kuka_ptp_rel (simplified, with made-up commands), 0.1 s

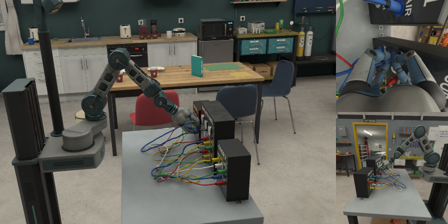R joints -60 68 26 120 -9 -12 35, 666 120 147, 73 5 -68, 53 -68 52, 8, tips 0 -19 158, 8 0 153, 0 9 153, -22 0 159. Torso joints 589. Base. Camera 348 -1524 862, 9 93 -35, 99 -11 -3

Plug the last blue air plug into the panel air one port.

PTP_REL {A1 -0.61, A2 -0.98, A3 -0.07, A4 -1.05, A5 2.59, A6 1.69, A7 3.21}
GRIP(0.0)
